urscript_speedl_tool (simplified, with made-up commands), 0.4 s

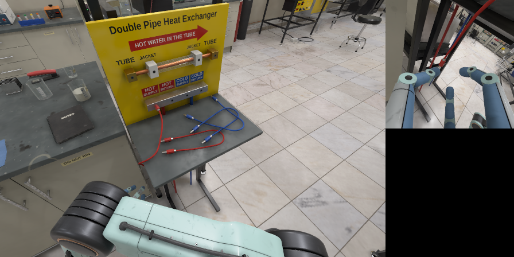R -227 709 306, 43 24 87, 89 2 -45, 45, tips 0 -30 147, 26 15 147, -26 15 146. Base. Head -31 46. Camera 1462, 0 72 69, 100 0 0

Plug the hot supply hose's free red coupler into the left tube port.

speedl(in_tool([-0.029, -0.001, -0.006, 0.19, 0.22, -0.38]), a=5)
rq_move(175)
set_thumb([0.000, 0.000, 0.000])
set_index([0.000, 0.000, 0.000])
set_middle([0.000, 0.000, 0.000])
set_base([0.000, 0.000, 0.000])
set_head([0.00, 0.00])
